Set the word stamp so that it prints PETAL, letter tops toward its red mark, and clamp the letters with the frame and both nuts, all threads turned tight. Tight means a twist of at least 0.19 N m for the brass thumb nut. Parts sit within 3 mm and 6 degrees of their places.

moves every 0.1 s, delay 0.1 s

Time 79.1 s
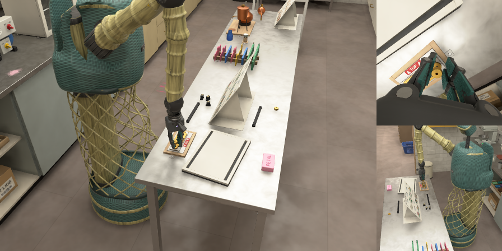C537 R483769575500600500405500470024e485591571

R500505501
R500505500
R500505500
R500505500
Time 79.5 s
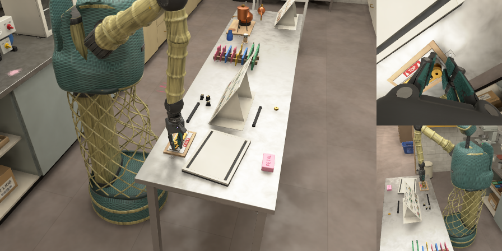C537 R483772575500600500405500470024e486593570

R500505501
R500503501
hold
hold
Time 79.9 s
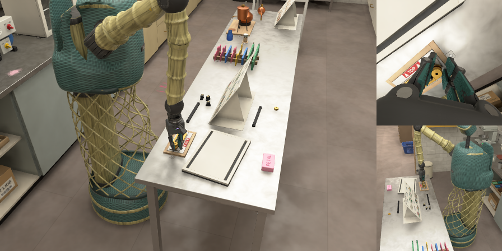C537 R483773575500600500405500470024e487595569

R497502500499514500500
R495501500500528500500
R493501500500536500500
R493501501500537500510
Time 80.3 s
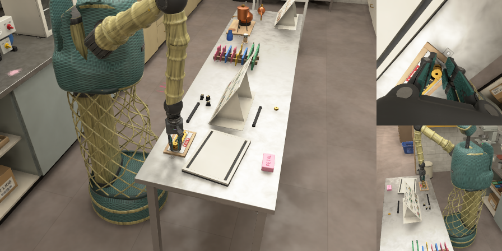C537 R482773575500600500400500497024e485595567

R495501501500526500506
R498502501500513500500
R501502499
R504501498
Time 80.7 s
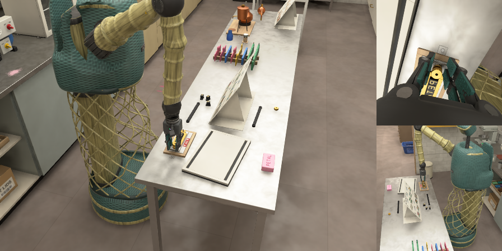C537 R480774575500600500404500530030e483596563

R506500508500500500500
R508500519
R510500525
R508499525
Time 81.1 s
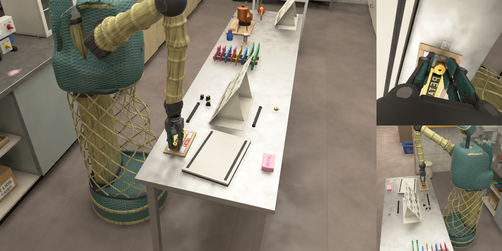C537 R482774579500600500404500530031e485596566

R501499517
R493499507e498501496
R490500492e492500488
R490500480e487500483
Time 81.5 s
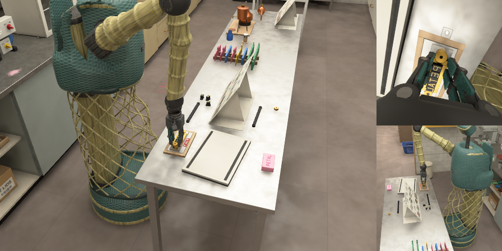C537 R482774585500600499404500529032e488597569

R490500476e485499483
R491500476e486499484
R498499484
R506499495
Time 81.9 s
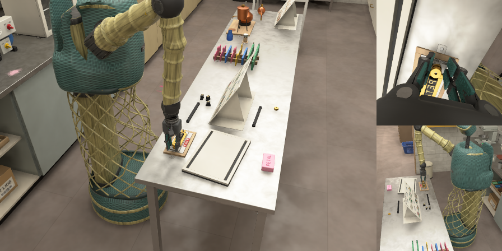C537 R479774575500600500404500530030e482596562

R510500508
R509500520
R510500525
R508500524
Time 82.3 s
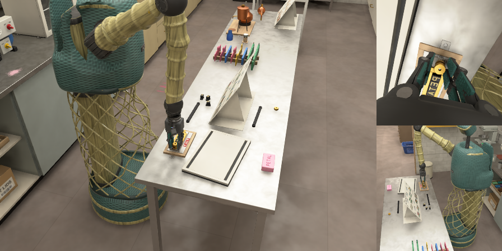C537 R483774581500600500404500530031e487596568

R501499517
R494499507
R490500492
R490500480
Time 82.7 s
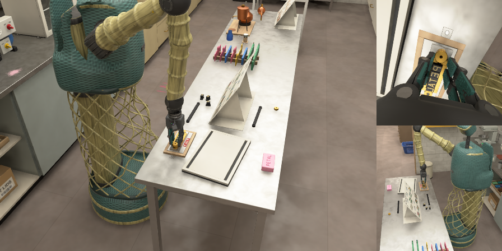C537 R482774584500600499404501529031e487597568

R489500475
R491500476
R498500484
R506499494
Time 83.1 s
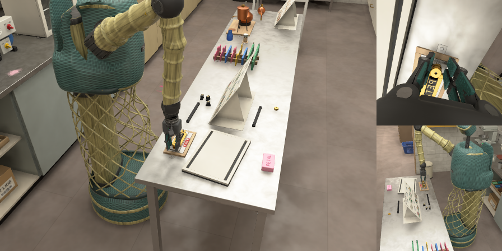C537 R479774575500600500404500529030e482596561

R510499508
R509500520
R509500526
R508500525
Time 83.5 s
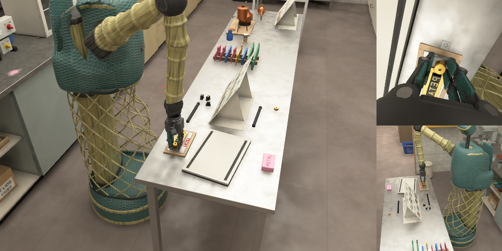C537 R483774581500600500404500529031e487596568

R501500517
R493499506
R490499492
R490500480
